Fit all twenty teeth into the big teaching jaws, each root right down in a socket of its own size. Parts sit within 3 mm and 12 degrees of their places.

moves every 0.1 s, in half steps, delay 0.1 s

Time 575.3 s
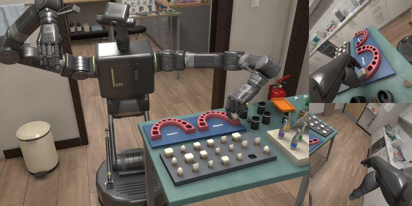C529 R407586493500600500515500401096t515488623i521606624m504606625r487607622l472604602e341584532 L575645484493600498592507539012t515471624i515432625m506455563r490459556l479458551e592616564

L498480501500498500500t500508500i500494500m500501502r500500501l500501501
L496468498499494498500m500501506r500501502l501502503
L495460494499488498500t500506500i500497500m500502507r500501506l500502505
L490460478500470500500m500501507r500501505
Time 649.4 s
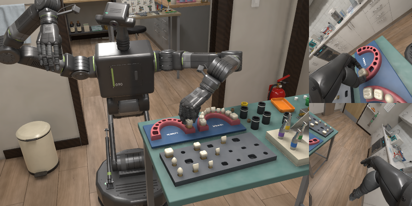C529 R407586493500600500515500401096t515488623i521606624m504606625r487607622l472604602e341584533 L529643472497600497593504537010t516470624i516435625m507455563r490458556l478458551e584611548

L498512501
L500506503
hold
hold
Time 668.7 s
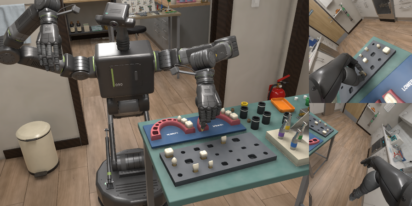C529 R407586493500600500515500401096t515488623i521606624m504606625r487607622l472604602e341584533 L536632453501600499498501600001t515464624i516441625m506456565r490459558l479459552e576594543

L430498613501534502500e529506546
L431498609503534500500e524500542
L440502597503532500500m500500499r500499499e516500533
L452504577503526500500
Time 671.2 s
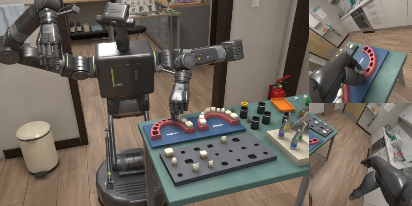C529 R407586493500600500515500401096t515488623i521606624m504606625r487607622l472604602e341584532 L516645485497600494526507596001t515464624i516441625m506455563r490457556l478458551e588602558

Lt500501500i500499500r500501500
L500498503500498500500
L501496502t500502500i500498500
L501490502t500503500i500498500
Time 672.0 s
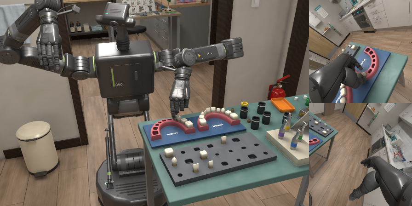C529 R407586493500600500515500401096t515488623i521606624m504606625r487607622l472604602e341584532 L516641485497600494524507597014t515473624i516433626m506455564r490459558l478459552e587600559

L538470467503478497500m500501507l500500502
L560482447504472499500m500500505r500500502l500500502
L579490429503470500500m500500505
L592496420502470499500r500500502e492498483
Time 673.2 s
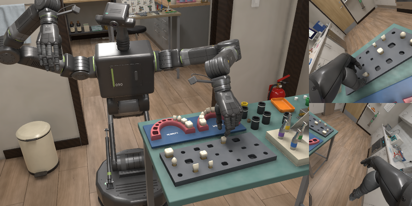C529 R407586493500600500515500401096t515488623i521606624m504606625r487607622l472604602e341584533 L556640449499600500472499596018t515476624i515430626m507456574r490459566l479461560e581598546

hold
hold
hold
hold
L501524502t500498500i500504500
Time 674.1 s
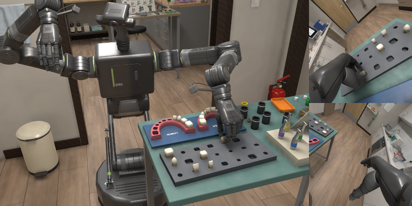C529 R407586493500600500515500401096t515488623i521606624m504606625r487607622l472604602e341584533 L557647449500600500470500596011t515472624i515436626m507456574r490459566l479461560e581600546

Lt500496500i501506500
Lt500496500i501505500
Lt500496500i501506500
Lt500498500i500504499
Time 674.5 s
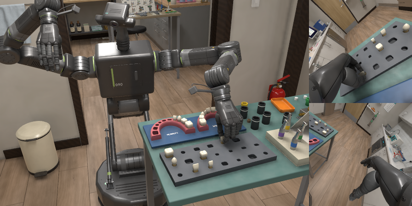C529 R407586493500600500515500401096t515488623i521606624m504606625r487607622l472604602e341584533 L557648449500600500471500596004t515468624i516442626m507456574r490459566l479461560e581601546

Lt501494498i501507497m500500499r500500498l500500499
Lt501489496i501510495m500500497r500500497l500500497
L501494502t501488496i502510496l501500497
L501480502t501488497m500500497r500500497
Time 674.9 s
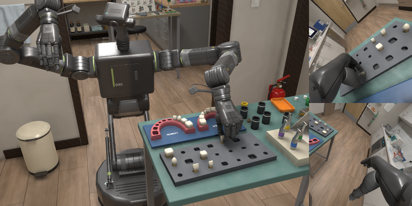C529 R407586493500600500515500401096t515488623i521606624m504606625r487607622l472604602e341584533 L557648449500600500471500596003t515468624i516444625m507456572r490460564l479461558e581601546

L500464503t501488497m500500497r500500497l501499497
L492450506i501510497m500500497
L486442511500504500500m500500497r500500497l500500498
L469446525500508500500i501511496m500500497r500500497l500500498
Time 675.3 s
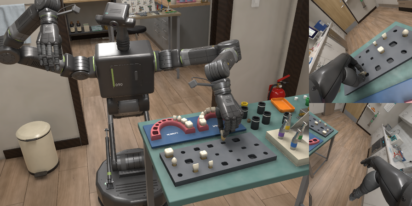C529 R407586493500600500515500401096t515488623i521606624m504606625r487607622l472604602e341584533 L556640450500600500471500596002t515467624i516444625m507456568r491460561l479460555e581599546

L450456543500512500500e502476519
L425468560500514500500i502511496m500500497r499499497l500499498
L410476573500514500500
L400488580500514500500
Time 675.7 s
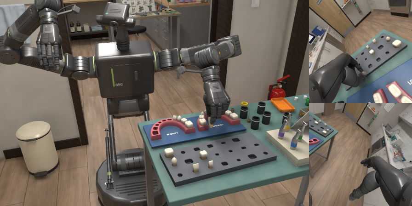C529 R407586493500600500515500401096t515488623i521606624m504606625r487607622l472604602e341584533 L544633459500600500479500598002t515467624i516444625m507456565r490459558l479460552e581595549

L400494580500514500500m500499498r500499499l500499499
L400498580503516500500e494478505
L403498578501516502500
L414502569501514502500r500498499
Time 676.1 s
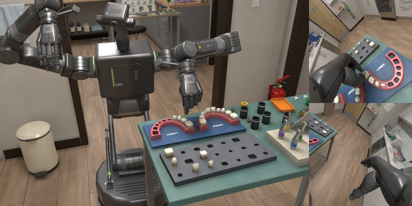C529 R407586493500600500515500401096t515488623i521606624m504606625r487607622l472604602e341584532 L523631475501600500490501599003t515467624i516444625m507455563r490458556l478459551e581592552

L431504555501510502500
L458504534503506500500
L477502519500504500500
hold
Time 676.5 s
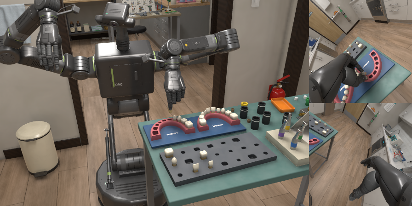C529 R407586493500600500515500401096t515488623i521606624m504606625r487607622l472604602e341584532 L511632485501600500496500600003t515467624i516444625m507455563r490457556l478459551e579588550

L498498504501502502500
hold
hold
L500500500510498500500
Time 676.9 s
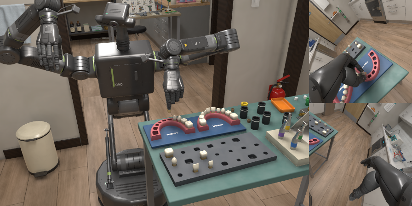C529 R407586493500600500515500401096t515488623i521606624m504606625r487607622l472604602e341584532 L510633486500600500497500600003t515467624i516444625m507455563r490457556l478459551e579588550

L500504497521496501500
L501504494528494500500
L501508494526494500500
L500518497516496500500
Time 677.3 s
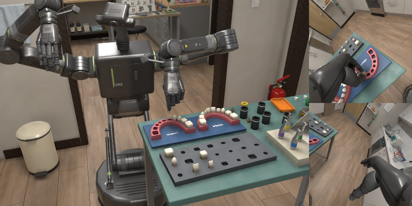C529 R407586493500600500515500401096t515488623i521606624m504606625r487607622l472604602e341584532 L510634485499599515494485599003t515467624i516444625m507455563r490457556l478459551e576588546

L501530502e498504494
L503534503
L503530503
L501526502
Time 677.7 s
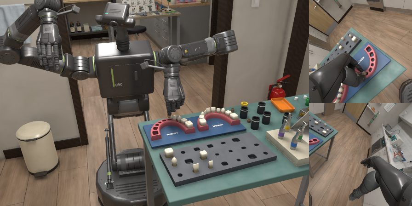C529 R407586493500600500515500401096t515488623i521606624m504606625r487607622l472604602e341584532 L510640485499598520493480598003t515467624i516444625m507455563r490457556l478459551e575588544

L501522502
L501516502
L500512503
hold
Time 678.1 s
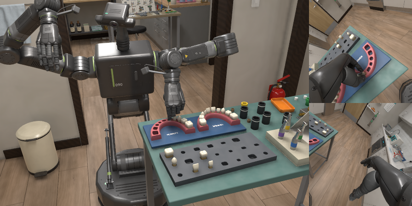C529 R407586493500600500515500401096t515488623i521606624m504606625r487607622l472604602e341584532 L510644485499598520493480598003t515467624i516444625m507455563r490457556l478459551e576591544

L500502503
hold
hold
Lt501494498i501505498
L500502503502498499500t500499500i500499500
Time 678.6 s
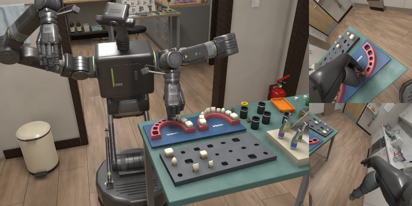C529 R407586493500600500515500401096t515488623i521606624m504606625r487607622l472604602e341584532 L510645485499598519493481598003t515468624i516445625m507455563r490457556l478459551e576591544

Lt500501500
L500498503t500501500i500498500
L501492502500500500500t500501499i499497500
L501484502t500502499i499496500
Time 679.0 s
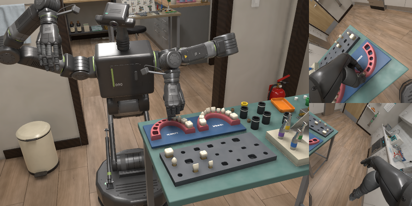C529 R407586493500600500515500401096t515488623i521606624m504606625r487607622l472604602e341584532 L510645485499598520492480598006t515470625i516444625m507455563r490457556l478459551e575591543

L502468499t500507500i499489500m500502503r500502504l500500502
L502460493497498500500i499489500m500502505r500501503l500501503
L506462475494496499500t500504500m500501508r500502507l501502506
L512470452494492499500r500501504e484484490
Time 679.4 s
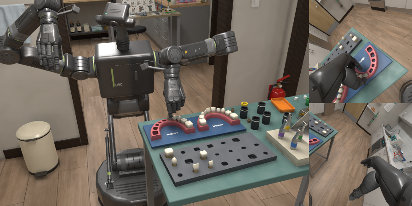C529 R407586493500600500515500401096t515488623i521606624m504606625r487607622l472604602e341584532 L510639483499598519491481598016t515476624i515433625m507457567r490458559l478459553e575589544

L522480416492490499500m500500504r500500504l500500503
L528490388490490500500m499500502r500500502l500500502
L529498374490490500500m499500502r500500502l500500502
L531498372489490499500m500500502e455510447
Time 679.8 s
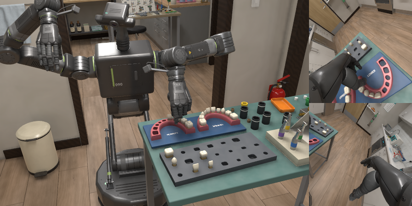C529 R407586493500600500515500401096t515488623i521606624m504606625r487607622l472604602e341584533 L515635464498599514484486598018t515476624i515430625m506457572r490459564l478460558e570588539

L531496372487490497500r500500502e445506444
L530496375487490497500r500501501
L529498374489490499500m500499501r500501501
L529502377490490498500
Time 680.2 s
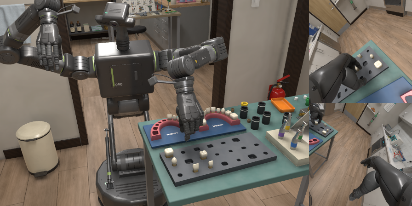C529 R407586493500600500515500401096t515488623i521606624m504606625r487607622l472604602e341584533 L521635437499600507477493597018t515476624i515430625m507457573r490459566l479460559e560591527

L526514392490490498500
L520522417490492498500
L515522449490494498500
L508514475
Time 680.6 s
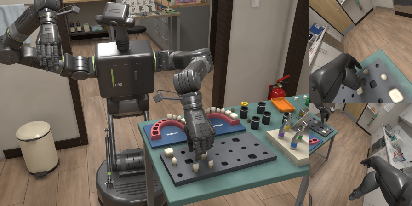C529 R407586493500600500515500401096t515488623i521606624m504606625r487607622l472604602e341584533 L526638416500600502471498596018t515476624i515430625m507456574r490460566l479460559e544598515

L504506492
L502502499
hold
hold
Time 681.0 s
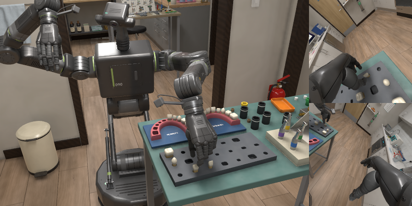C529 R407586493500600500515500401096t515488623i521606624m504606625r487607622l472604602e341584533 L527640414500600500470500596018t515476624i515430625m507456574r490460566l479460559e541600513

L503524503t500498500i500501500e504506499
L503544503t500496500i500503500e509516498
L503542503e506516495
L503520503t500497500i500504500
